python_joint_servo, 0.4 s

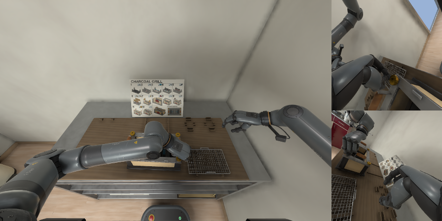R joints -13 69 13 116 112 -60 -51, 473 -329 227, 15 27 -95, 49 82 30, 21, tips 17 21 124, 26 72 125, 6 44 74, -13 40 66. L joints 37 42 -64 130 60 -55 -39, 357 -81 152, 25 -19 -95, 44 90 -7, 0, tips 15 -54 116, 24 -52 123, 6 -45 63, -14 -43 56. Torso joints 776. Base. Head 0 45. Camera 131 -3 694, 71 0 -71, 0 -100 0
right.servo_j([-0.220, 1.198, 0.222, 2.023, 1.949, -1.051, -0.895])
right.gripper.move(0.021)
right.move_thumb(0.017, 0.021, 0.124)
right.move_index(0.026, 0.072, 0.125)
right.move_middle(0.006, 0.044, 0.074)
right.move_ring(-0.013, 0.040, 0.066)
left.servo_j([0.644, 0.738, -1.124, 2.275, 1.052, -0.963, -0.673])
left.gripper.move(0.000)
left.move_thumb(0.015, -0.054, 0.116)
left.move_index(0.024, -0.052, 0.123)
left.move_middle(0.006, -0.045, 0.063)
left.move_ring(-0.014, -0.043, 0.056)
torso.move(0.776)
base.move(0.000, 0.000, 0.000)
head.move(0.001, 0.787)

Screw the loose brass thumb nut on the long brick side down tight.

right.servo_j([-0.220, 1.200, 0.221, 2.032, 1.944, -1.045, -0.887])
right.gripper.move(0.020)
right.move_thumb(0.016, 0.020, 0.124)
right.move_middle(0.006, 0.044, 0.075)
left.servo_j([0.641, 0.744, -1.121, 2.278, 1.058, -0.961, -0.679])
left.move_thumb(0.021, -0.067, 0.109)
left.move_index(0.022, -0.025, 0.106)
base.move(0.000, 0.000, -0.001)
head.move(0.002, 0.789)
